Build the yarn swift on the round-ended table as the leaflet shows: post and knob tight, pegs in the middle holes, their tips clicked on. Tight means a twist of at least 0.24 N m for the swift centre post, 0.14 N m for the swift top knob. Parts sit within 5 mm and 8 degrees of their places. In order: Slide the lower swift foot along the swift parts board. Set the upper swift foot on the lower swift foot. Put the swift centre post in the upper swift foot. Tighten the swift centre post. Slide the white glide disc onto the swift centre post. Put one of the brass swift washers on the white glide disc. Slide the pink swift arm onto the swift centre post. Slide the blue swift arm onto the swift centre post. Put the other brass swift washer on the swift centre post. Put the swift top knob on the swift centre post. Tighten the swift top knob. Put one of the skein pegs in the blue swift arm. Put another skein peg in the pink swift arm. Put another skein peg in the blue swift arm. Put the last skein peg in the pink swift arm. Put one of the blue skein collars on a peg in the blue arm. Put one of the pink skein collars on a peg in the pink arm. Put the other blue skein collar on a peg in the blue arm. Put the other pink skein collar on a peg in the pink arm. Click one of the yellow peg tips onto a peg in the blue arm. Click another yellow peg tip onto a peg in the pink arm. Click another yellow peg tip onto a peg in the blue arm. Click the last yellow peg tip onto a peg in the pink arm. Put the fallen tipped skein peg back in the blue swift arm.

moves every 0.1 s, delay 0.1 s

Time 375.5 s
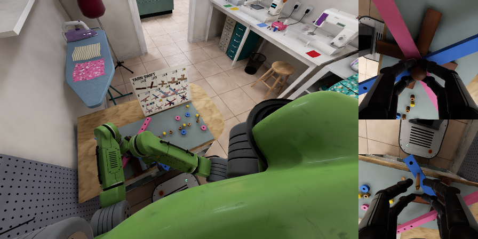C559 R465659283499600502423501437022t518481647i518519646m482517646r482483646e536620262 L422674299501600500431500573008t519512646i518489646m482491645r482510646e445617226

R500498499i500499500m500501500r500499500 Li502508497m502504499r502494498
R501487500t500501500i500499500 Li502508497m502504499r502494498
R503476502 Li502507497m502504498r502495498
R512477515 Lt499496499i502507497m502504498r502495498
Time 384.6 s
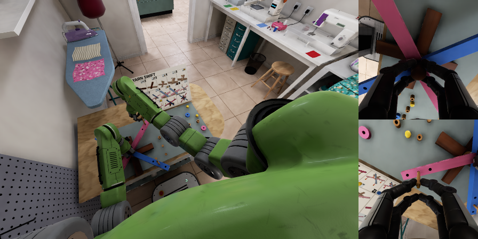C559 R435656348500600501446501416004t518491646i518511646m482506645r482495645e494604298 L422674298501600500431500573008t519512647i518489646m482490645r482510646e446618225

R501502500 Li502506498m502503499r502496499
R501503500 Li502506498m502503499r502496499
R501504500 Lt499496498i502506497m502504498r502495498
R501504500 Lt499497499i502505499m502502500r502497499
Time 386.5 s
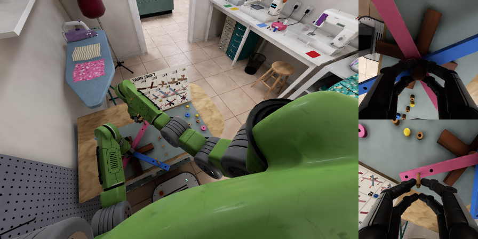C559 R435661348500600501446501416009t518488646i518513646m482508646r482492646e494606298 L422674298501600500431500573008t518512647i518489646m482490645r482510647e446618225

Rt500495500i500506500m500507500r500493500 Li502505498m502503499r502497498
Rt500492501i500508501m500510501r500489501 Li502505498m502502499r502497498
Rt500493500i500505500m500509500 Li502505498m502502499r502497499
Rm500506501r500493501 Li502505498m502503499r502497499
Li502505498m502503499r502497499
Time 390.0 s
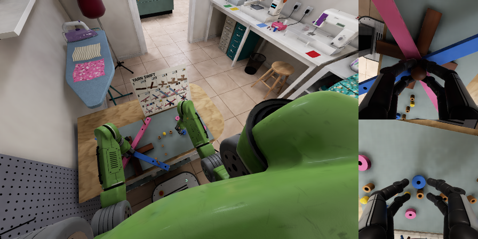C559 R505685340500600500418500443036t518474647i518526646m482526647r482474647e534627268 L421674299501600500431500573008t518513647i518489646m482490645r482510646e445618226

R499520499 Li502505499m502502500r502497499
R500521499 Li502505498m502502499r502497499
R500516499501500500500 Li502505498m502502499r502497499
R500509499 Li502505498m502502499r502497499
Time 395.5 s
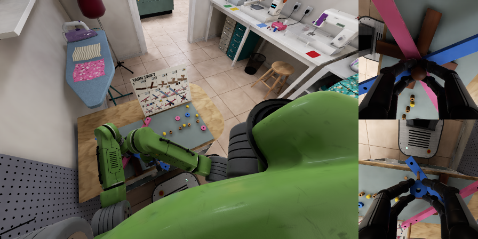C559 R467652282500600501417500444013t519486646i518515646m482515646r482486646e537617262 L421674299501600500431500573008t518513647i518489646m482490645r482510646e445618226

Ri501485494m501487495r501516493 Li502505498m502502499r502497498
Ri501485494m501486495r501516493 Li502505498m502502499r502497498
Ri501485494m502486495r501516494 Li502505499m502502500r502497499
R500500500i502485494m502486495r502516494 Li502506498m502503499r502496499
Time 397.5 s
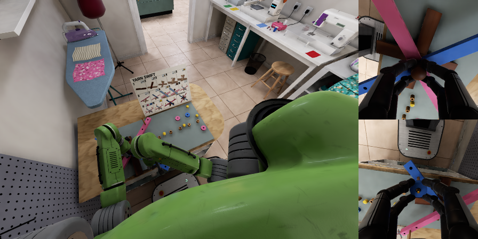C559 R468659281500600500417500444013t519487645i518515646m482515646r482486646e537623262 L421674299501600500431500573008t518513647i518489646m482490645r482510646e445618226

R501522499i502485494m502486495r502516493e505510499 Li502505498m502502499r502497499
R501529499i502485494m502486494r502516493e507508498 Li502505498m502502499r502497499
R501529499i502485494m502486494r502516493 Li502505498m502502499r502497499
R501525499i502485493m502486494r502516493 Li502505498m502502499r502497499
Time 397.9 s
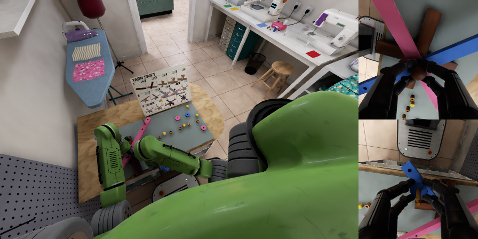C559 R468669281501600500417501444013t519487645i518515646m482515646r482486646e539626261 L421674299501600500431500573008t518513647i518489646m482490645r482510646e445618226

R500518499500500501500i502485494m502486495r502516493 Li502505498m502502499r502497499
R500510499i502485494m502486495r502516493 Li502505498m502502500r502497499
Ri502485494m502486495r502516493 Li502505498m502502500r502497499
Ri502485494m502486495r502516493 Li502505498m502503499r502497499
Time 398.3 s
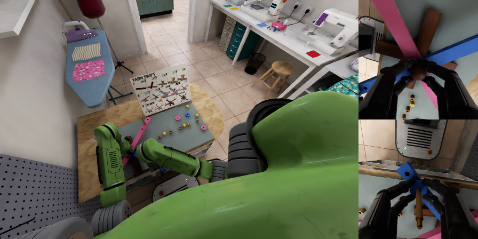C559 R468674281500600500417500444013t519487645i518515646m482516646r482486646e540629261 L422674299501600500431500573008t518513647i518489646m482490646r482510646e445618226

Ri502485494m502486494r502516493 Li502505498m502503499r502497499
Ri502485494m502486494r502516493 Li502505498m502502499r502497499
Rt499505498i501491496m501491497r501510496 Li502505498m502502499r502497499
Rt500501500i500498500m500499500r500502500 Li502505498m502502499r502497499
Rt500499500i500501500m500501500r500499500 Li502505498m502502499r502497499
Rt500498500i500501500m500502500r500499500 Li502505498m502502499r502497499
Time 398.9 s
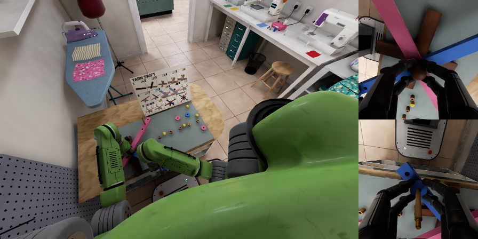C559 R468674281500600500417500444015t519486646i518516646m482517647r482485647e540629261 L422674299501600500431500573008t518513647i518489646m482490645r482510646e445618226

Ri500501499r500499499 Li502505498m502502499r502497499
Rt500498500i500502500m500502500r500498500 Li502505498m502502499r502497499
Rt499492500i500507500m500507500r500491500 Li502505498m502502499r502497499
Rt499489501i500510501m500509500r500489500 Li502505498m502502499r502497499
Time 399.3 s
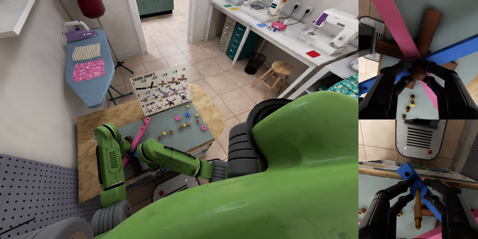C559 R468674281500600500417500444020t519483646i518519646m482519647r482482647e540629261 L421674299501600500431500573008t518513647i518489646m482490645r482510646e445618226

Rt499493501i500507501m500506500r500492500 Li502505498m502502499r502497499
Ri500502500r500497500 Li502505498m502502499r502497499
Li502505498m502502499r502497499
Li502505498m502502500r502497499
Li502505498m502502500r502497499
R501499500 Li502505498m502503499r502497499
R501490500 Li502505498m502503499r502497499
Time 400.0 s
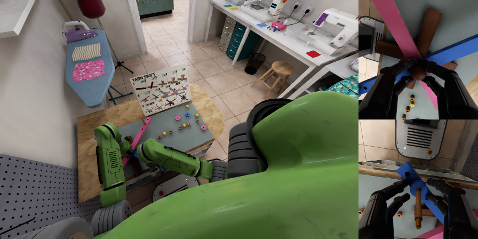C559 R468674281500600500417500444036t518474647i518526646m482526647r482473647e540629261 L422674299501600500431500573008t518513647i518489646m482490646r482510646e445618226

R501477499 Li502505498m502502499r502497499
R500463499 Li502505498m502502499r502497499
R500453500 Li502505498m502502499r502497499
R503452508 Li502505498m502502499r502497499
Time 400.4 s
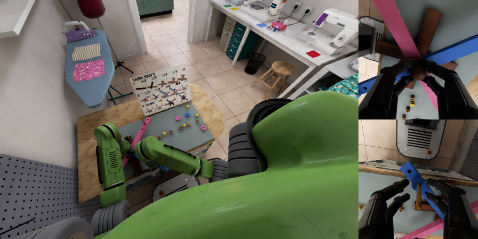C559 R468663281499600500417500444036t518474647i518526646m482526647r482473647e539622262 L421674299501600500431500573008t518513647i518489646m482490645r482510646e445618226

R506457519 Li502505498m502502499r502497499
R510477534e498471500 Li502505498m502502499r502497499e500501500
R513499544 Li502505498m502502499r502496499
R515512549 Li502505498m502502499r502496498
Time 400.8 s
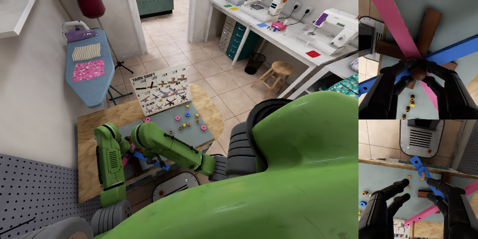C559 R471650291500600500418500443036t518474647i518526646m482526647r482473647e537613262 L421675299501600500431500573008t518513647i518489646m482490645r482510646e445619226

R516517551 Li502505498m502502499r502496498
R515517551 Li502505498m502502499r502497498
R515518551e489505512 Li502505498m502502499r502497499
R515517550 Li502505498m502503499r502497499
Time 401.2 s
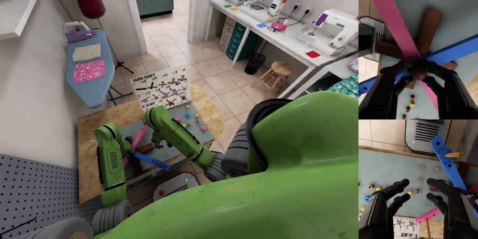C559 R477657312500600499417499444036t518474647i518526646m482526647r482473647e533615265 L421675299501600500431500573008t518513647i518489646m482490645r482510646e445619226

R516517550501500500500 Li502506498m502503499r502496499
R516517551 Li502506498m502503499r502496499
R515517551 Li502505498m502503499r502496499
R515517551 Li502505498m502503499r502496499
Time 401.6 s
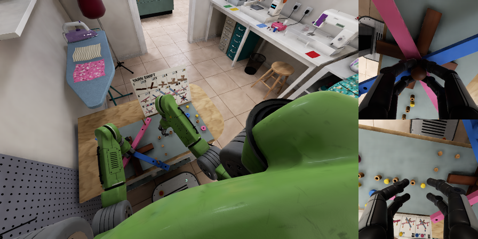C559 R483665334500600499418499443036t518474647i518526646m482526647r482473647e527617275 L422675299501600500431500573008t518513647i518489646m482490645r482510646e445619226

R515517550 Li502505498m502502499r502497498
R515517550 Li502505498m502502499r502497498
R515517550 Li502505498m502502499r502497499
R514521546 Li502505498m502503499r502496499
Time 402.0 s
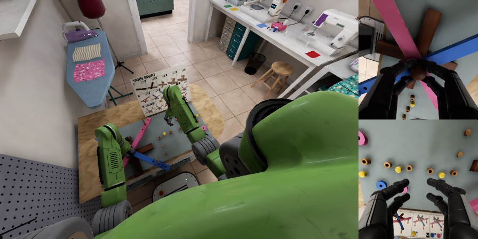C559 R489672355500600499418499443036t518474647i518526646m482526647r482473647e524618289 L422675298501600500431500573008t518513647i518489646m482490645r482510646e445619225

R511527539 Li502506498m502503499r502496499
R507527525 Li502506498m502503499r502496499
R504522512 Li502506498m502503499r502496499
R501514504 Li502506498m502503499r502496499
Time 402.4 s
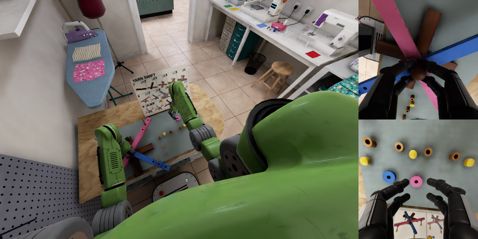C559 R493682368500600498418499443036t518474647i518526646m482526647r482473647e522619297 L422675298501600500431500573008t518512647i518489646m482490645r482510646e445619225

R500507501 Li502506497m502503499r502496498
R500502500 Li502506498m502503499r502496498
R500501499 Li502505498m502503499r502496498
Li502505498m502503499r502496499
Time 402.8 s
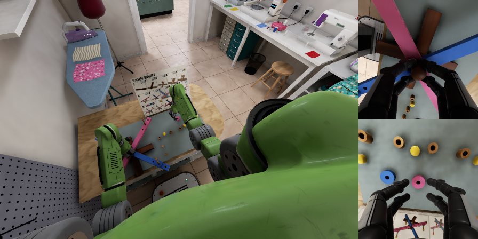C559 R494685369500600500418500443036t518474647i518526646m482526647r482473647e522620298 L422675298501600500431500573008t518512647i518489646m482490645r482510646e445619225

Li502506498m502503499r502496499
R500500499e500506501 Li502506498m502503499r502496499e500506501
R500508499e499507501 Li502506498m502503499r502496498
R500519499 Li502506498m502503499r502496498
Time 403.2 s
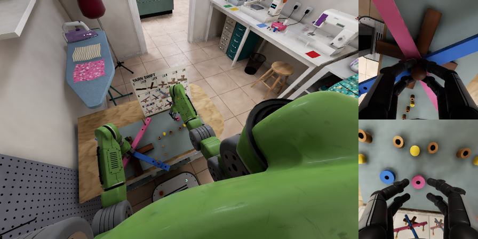C559 R493685369500600500417500444036t518474647i518526646m482526647r482473647e522620298 L422674298501600501431500572008t518512647i518489646m482490645r482510646e445619225

R500521500 Li502506498m502503499r502496498
R500519499 Li502506498m502503499r502496499
R501511499 Li502506498m502503499r502496499
R501506499 Li502506498m502503499r502496499
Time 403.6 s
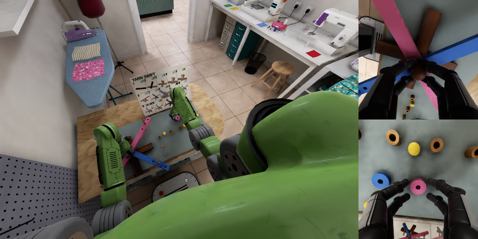C559 R493693369500600499417500444036t518474647i518526646m482526647r482473647e522621298 L422673298501600500431500573008t518512647i518489646m482490645r482510646e445619225

Li502506498m502503499r502496499
R500500499 Li502505498m502503499r502496498
Li502505498m502502499r502496498
Rr500501500 Li502505498m502502499r502497498
Rt500502500i500499500m500498500r500502500 Li502505498m502502499r502497499
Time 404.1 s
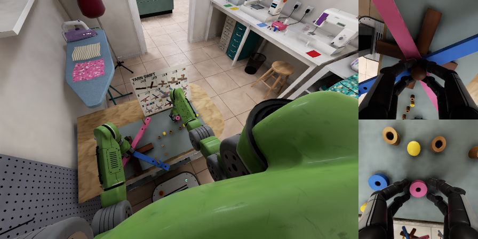C559 R493693369500600500417500444036t518474647i518526646m482526647r482473647e522622298 L422674298501600500431500573008t518512647i518489646m482490645r482510646e445619225

Rt500506500i500495500m500495500r500505500 Li502506498m502503499r502496499
Rm500495500 Li502506498m502504499r502495499
Rt500506500i500495500m500495500r500505500 Lt499496498i502506497m502504499r502495498
Rt500506500i500495500m500495500r500505500 Li502506497m502503499r502496498
Rt500506500i500495500m500495500r500505500 Lt500497499i502505498m502502499r502496499
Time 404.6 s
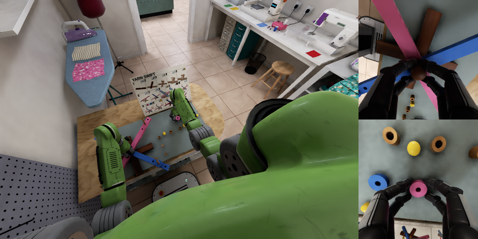C559 R493693369500600500417500444023t518481647i518521646m482520647r482477647e522622298 L422674298501600500431500573008t518512646i518489646m482490645r482510646e445619225

Rt500506500i500495500m500495500r500506500 Lt500496499i502506498m502504499r502495498
Rt500500499i500495500m500500499r500506500 Lt499495498i502508497m502505498r502494497
Ri500501500m500501500r500506500 Li502508497m502505498r502494497
Rt500505499i500497499m500495499r500503499 Lt499497499i502505498m502503499r502496499
